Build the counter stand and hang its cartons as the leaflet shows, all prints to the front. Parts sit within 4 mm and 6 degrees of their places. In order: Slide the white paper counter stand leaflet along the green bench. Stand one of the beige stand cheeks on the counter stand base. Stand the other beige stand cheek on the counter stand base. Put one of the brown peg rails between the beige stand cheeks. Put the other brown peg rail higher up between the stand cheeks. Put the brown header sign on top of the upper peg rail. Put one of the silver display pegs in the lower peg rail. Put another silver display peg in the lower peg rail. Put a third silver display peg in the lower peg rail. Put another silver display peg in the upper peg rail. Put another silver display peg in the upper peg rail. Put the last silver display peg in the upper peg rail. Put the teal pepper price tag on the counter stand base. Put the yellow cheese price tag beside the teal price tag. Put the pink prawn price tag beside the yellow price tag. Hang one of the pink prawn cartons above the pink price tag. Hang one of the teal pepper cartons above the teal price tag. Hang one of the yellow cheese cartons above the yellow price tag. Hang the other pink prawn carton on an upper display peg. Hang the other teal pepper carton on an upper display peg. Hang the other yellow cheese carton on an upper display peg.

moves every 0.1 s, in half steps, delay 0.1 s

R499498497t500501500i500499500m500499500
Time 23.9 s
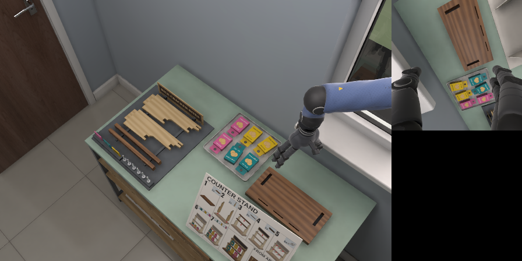C559 R586848425500600501405500468152t500408677i515590678m485590678e686724406

R496500495500496500500t500509500i500491500m500491500
R494502491499490502500t500512500i500488500m500488500
R488504485500480504500t500511499i500489499m500489499
R484508480500472504500t500508499i500490499m500490499
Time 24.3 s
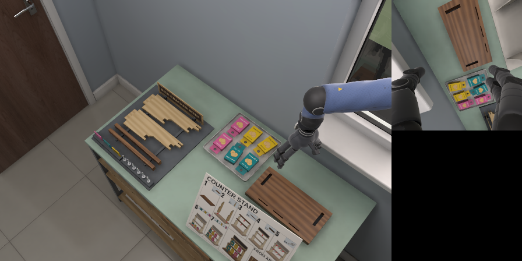C559 R586848424499600500407499463138t500419677i515579679m485579679e686724406

R482512479498466506500t500506500i500489500m500489500
R481512478498464506500t500506500i500488500m500488500
R479512477498464506500t500506500i500489500m500489500
R477514476497464508500t500507500i500495500m500495500
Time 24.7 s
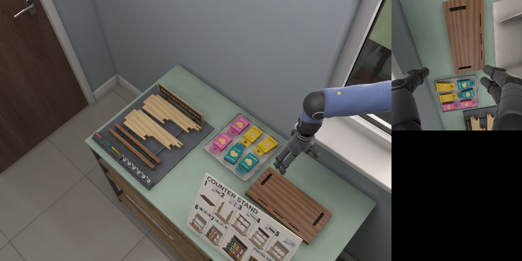C559 R582851420495600499419495441115t500428677i515565678m485565678e685725406

R479514477497464508500t500508500i500497500m500497500e493506500
R481512478498464506500t500499500e489502502
R478510479498464506500t500504501i500492500m500492500e486504500
R479512477497464508500t500502500i500499500m500499500e490510501
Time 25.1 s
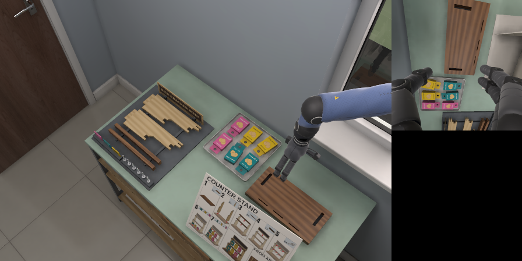C559 R578855416491600495438491422106t500433677i515561678m485561678e683726406

R481512478497464508500t500507500i500497500m500497500e487506501
R480512480498464506500t500503499i500503500m500503500e481506500
R479516477498464506500e482512498
R479514477497464508500e483512501
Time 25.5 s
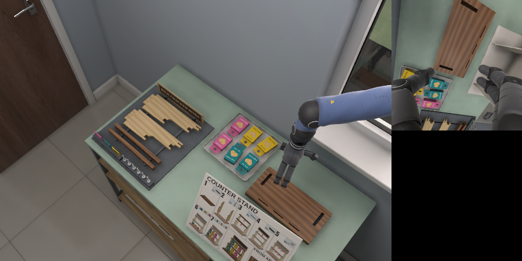C559 R573858412489599491461487409098t500438677i515559678m485559678e680726406

R480512480497464508500
R479514477498464506500
R479512477498464506500
R477514476497464508500
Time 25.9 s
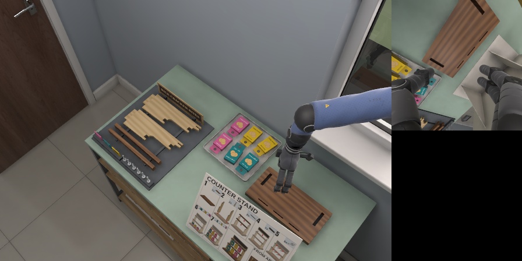C559 R569861408487598486488485402099t500438676i515560678m485560678e676727406

R477518476499464509500
R476518475500464507500
R473520471499464509500
R472522470499464509500e466510494
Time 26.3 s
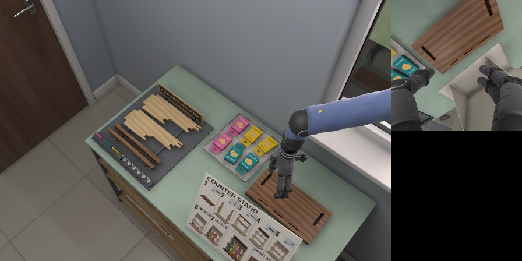C559 R564865403486597481515484403099t500438676i515560678m485560678e671729405

R472526470499464509500e462508492
R467526467501464510500
R468530465500466512500
R464530463500466512500
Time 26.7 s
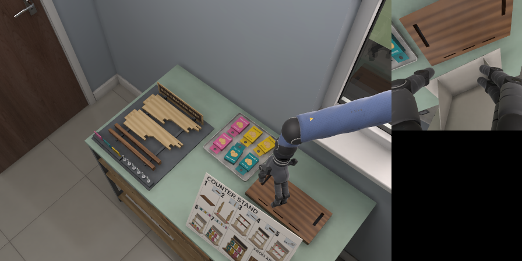C559 R557871396485596477542485410099t500438676i515560678m485560678e663730404

R464532463501466513500
R462536459501466513500
R462538459501466513500
R459538460501466513500
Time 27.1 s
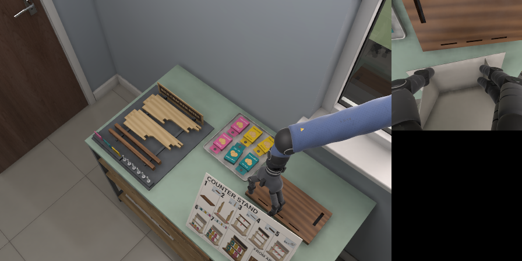C559 R550879389484595473564490424100t500438676i515560678m485560678e656735402

R466544461501472510500
R472554465500480507500
R480556473501490506500
R486556477
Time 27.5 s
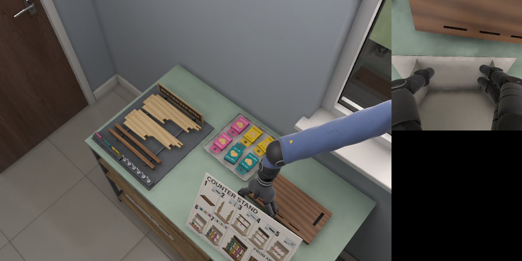C559 R543890382483594470578494437100t500438676i515560678m485560678e646742399

R491548480e481540488
R492540483e481532488
R491524487e482522491
R496510495500500500500
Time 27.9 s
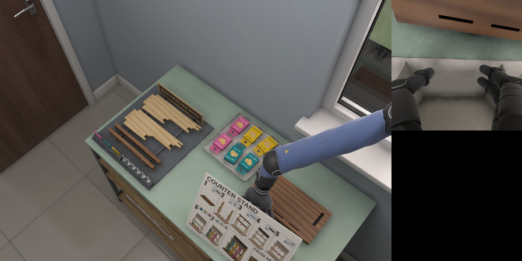C559 R541900378482594470578495437100t500438676i515560678m485560678e642750397

hold
R501498498
hold
hold
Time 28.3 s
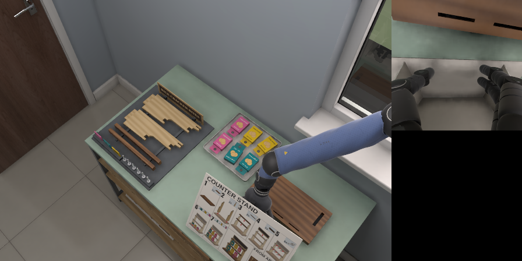C559 R541901378482594470578495437100t500438676i515560678m485560678e642751396

hold
R498496496
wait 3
R498500496
R496504495
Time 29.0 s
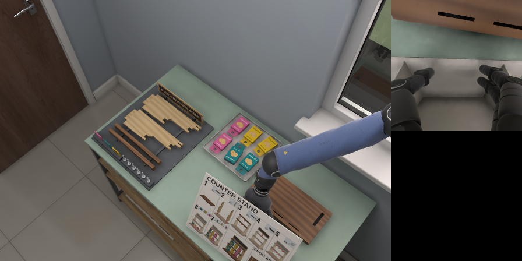C559 R540900378482594470578495437100t500438676i515560678m485560678e642751396

R494508494
R494508494
R494508494
R496508495
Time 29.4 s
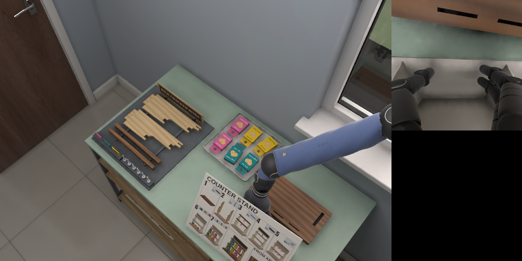C559 R540902377482594470578495437100t500438676i515560678m485560678e641752395

R498508496
R499506497
R499506497
R499498497
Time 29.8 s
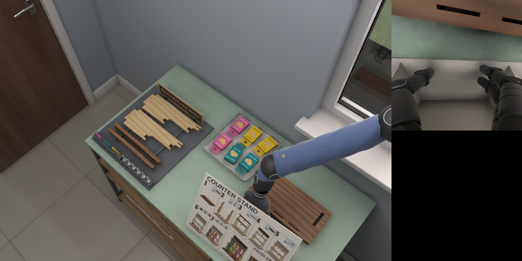C559 R539904377482594470578495437099t500438676i515560678m485560678e640753395

hold
Rt500500501
hold
hold
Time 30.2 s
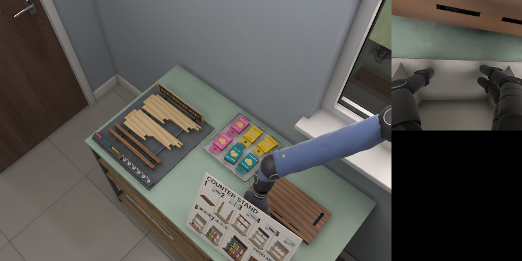C559 R539904377482594471578495437099t500438677i515560678m485560678e640753395

R499498497
R499500497
R499504497
R496504495
R491504487500502500500t500499499
R484504480
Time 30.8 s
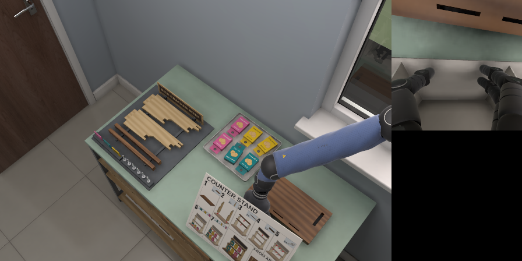C559 R539904377481594471578496437099t500438677i515560678m485560678e640754395

R482504476
R481504474498502499500
R483502475
R485504476t500501501
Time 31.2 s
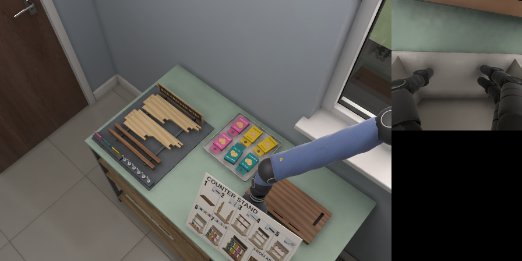C559 R535904373481594471576496436101t500437676i515561678m485560678e638755394

R484504478
R489504481t500502501
R493504486498500499500i500499501
hold
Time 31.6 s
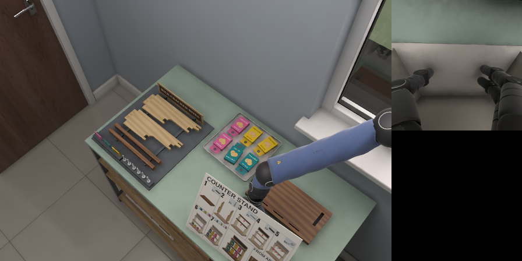C559 R533904370481594472576496435101t500437676i515561678m485560678e636756393

hold
hold
R498502492493498503500t500502501i500498500
R495500490488496507500
R493496486482492512500t500502500
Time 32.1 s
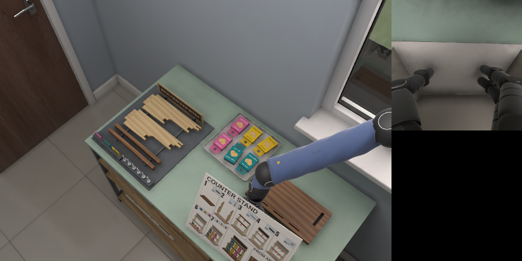C559 R532904369480593470576496436100t500438677i515561678m485560678e637756393

R489492481478490516500t500502500
R487490480475490520500t500500499i500501500
R484490478473490523500
R484492473473488523500t500499500
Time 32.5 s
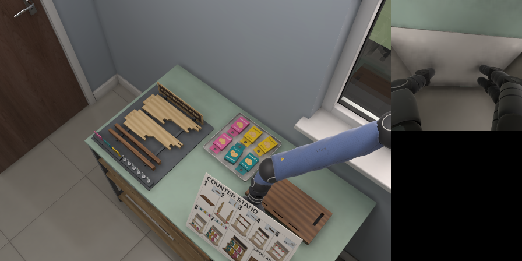C559 R530903366472586456581496441098t500440677i515560678m485560678e642761394

R481492474477490521500t500499500
R475496465483494515500
R469500459489496510500
R469504459
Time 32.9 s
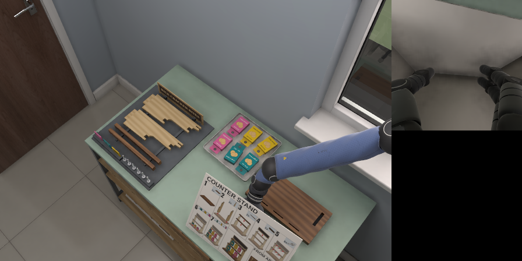C559 R526901360465573442585499447099t500438677i515560678m485560678e644769392

R476504470
R488502482
hold
R499498497
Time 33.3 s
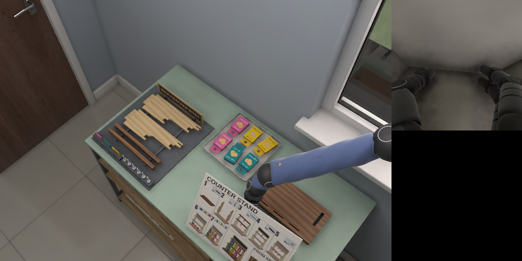C559 R521902354464571440586499448099t500438676i515560678m485560678e641772390

hold
hold
hold
hold
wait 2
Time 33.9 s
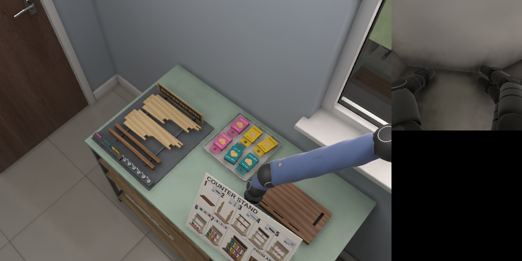C559 R521902354464571440586499448099t500438676i515560678m485560678e641772390

R498498496499500502500
R495496492
R492494490
R490494489
R492496490
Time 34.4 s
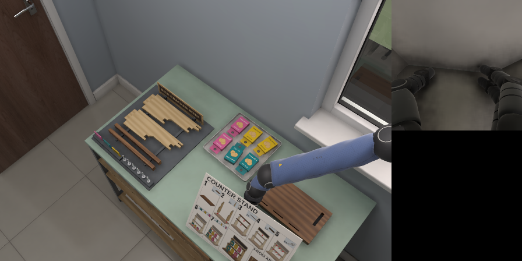C559 R520902353463570439586500448099t500438676i515560678m485560678e641772389

R492496490
R492496490
R490498489
R492498490502502501500
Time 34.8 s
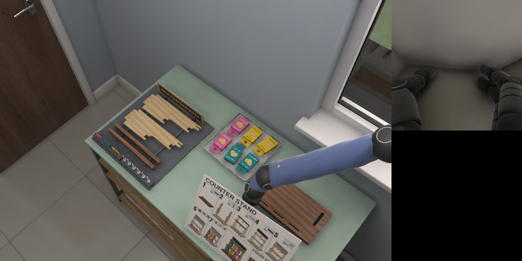C559 R519901351463570439586500448099t500438676i515560678m485560678e640773389

R491498492
R491498492
R490498489
R490498489500502500500
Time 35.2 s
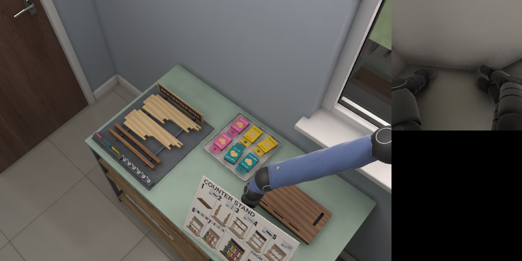C559 R517901350463571440585500448100t500438676i515560678m485560678e639773388

R492498490t500499500
R492498490
R492498490
R490498489
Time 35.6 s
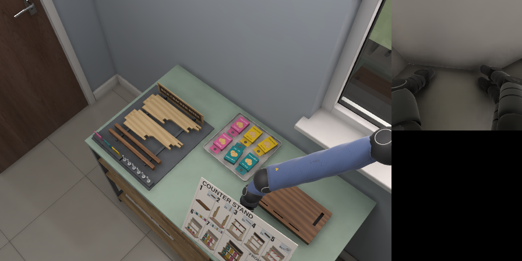C559 R515901348462570440585500447100t500438677i515560678m485560678e638774388

R490498489
R490498489500502500500
R492500490
R494500491
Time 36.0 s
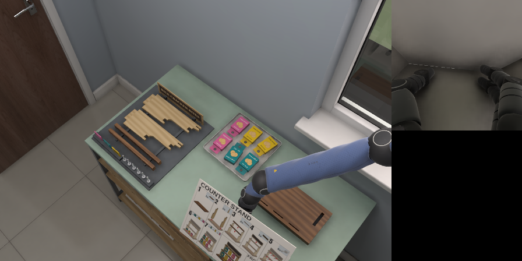C559 R513901347462570440584500446100t500438677i515560678m485560678e637775387

R496498495
hold
hold
hold
R511496512t500505500i500496500m500496500
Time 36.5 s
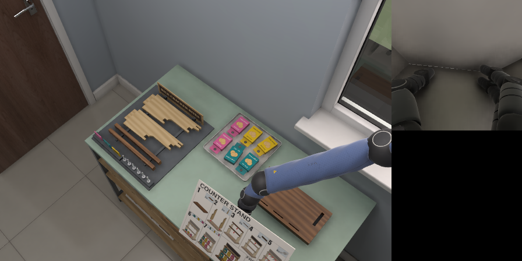C559 R513901346462570440584500446100t500438677i515560678m485560678e637775387

R525492531i500490500m500495500
R541486550501502498500i500496500m500495500
R549478560502504497500t500502500i500495500m500495500e538470527
R555460566503510492500t500502500i500497500m500495500e549456534
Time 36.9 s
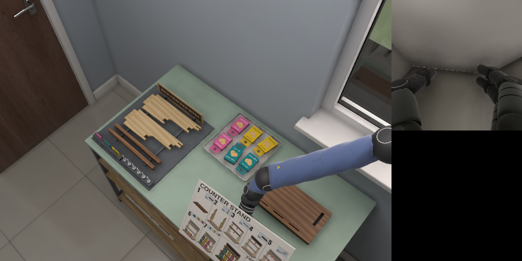C559 R518900352461571441584500446090t500442677i515554678m485556678e641773390

R554446563506516487500t500502500m500496500
R551434561508522484500t500503500m500497500
R549430557507524481500t500504500i500497500m500497500
R547424556507526481500t500513499i500489499m500490499
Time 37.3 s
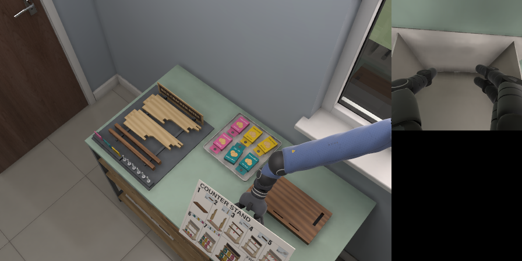C559 R529890366461576448577496436085t500444676i515551678m485551678e655762397

R544422554509526479500t500503500i500498500m500498500
R537418550509528479500t500499500i500503500m500503500
R529418540510528478500e524426515
R520416532510528478500m500503500e507424512
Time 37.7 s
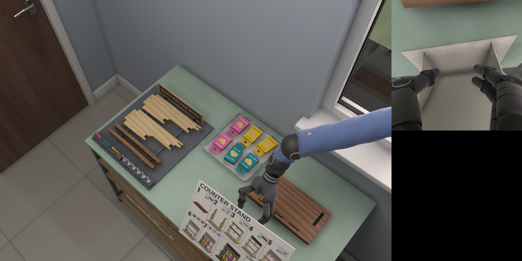C559 R539874378462584461562491422075t500450676i515547678m485548678e667748403

R513414525510528478500
R507416519510528478500
R504416517510528478500
R502414516510528478500
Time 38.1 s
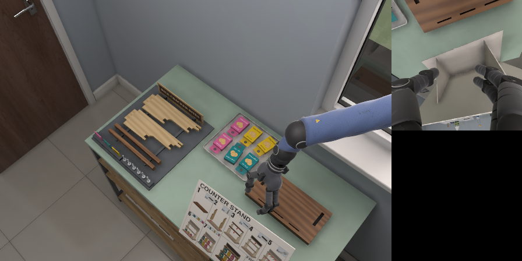C559 R543857385468591474542489410079t500449676i515550678m485550678e669733405

R504416517511528476500e464426496
R504420519511528476500e456426491
R506426528511530476500e455430488
R509436537510530478500
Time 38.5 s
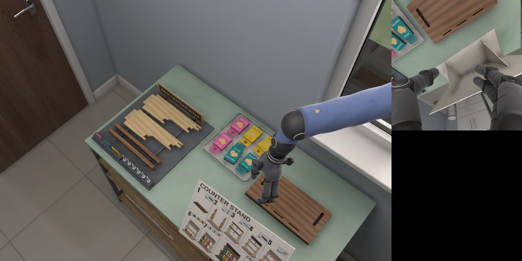C559 R545839390478597486520491403079t500449676i515550678m485550678e664717404

R513440546510528478500
R518448554510528478500
R518458554510526478500
R514470545508520484500
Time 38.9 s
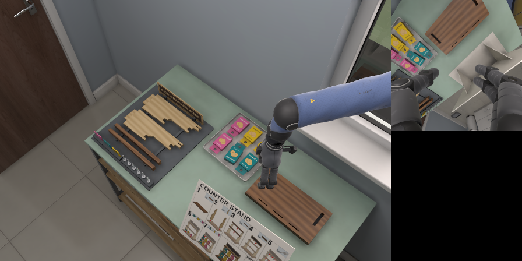C559 R548827399491599496498495400079t500449676i515550678m485550678e658706402

R509480530506514487500
R505490515
hold
hold
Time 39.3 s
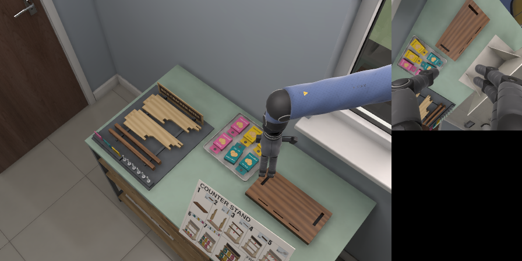C559 R551823407499600500487500401079t500449676i515550678m485550678e654702400

hold
E502500
E516501
E543504
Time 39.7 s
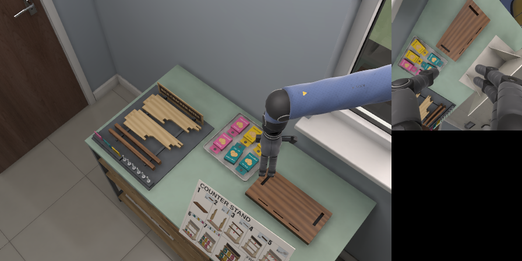C559 R551823407500600500487500401079t500449676i515550678m485550678e653702400

E577507
E610510
E634512
E647513
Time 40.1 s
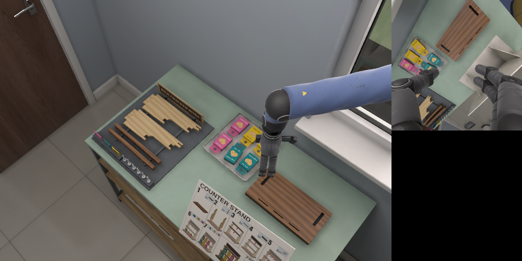C559 R551823407500600500487500401079t500449676i515550678m485550678e653702400

E646513
E632512
E606510
E571507
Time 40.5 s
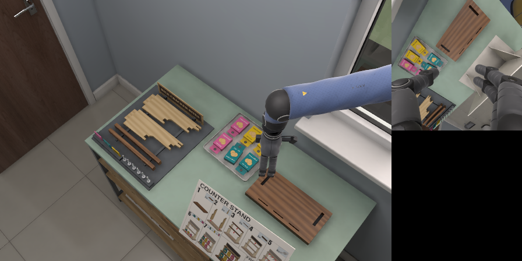C559 R551823407500600500487500401079t500449676i515550678m485550678e653702400

hold
hold
hold
hold
